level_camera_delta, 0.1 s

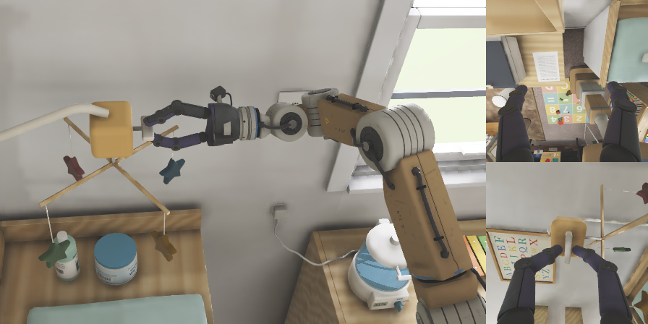R -78 743 773, -98 0 -18, -1 100 5, 15, tips 0 -15 146, 0 16 146. L -30 869 -169, 0 100 0, -16 0 99, 126, tips 0 75 146, 0 -74 147. Camera 2259, 8 72 69, 99 -10 0

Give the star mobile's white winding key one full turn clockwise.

R500500500500500500493t500504500i500496500 L500500500
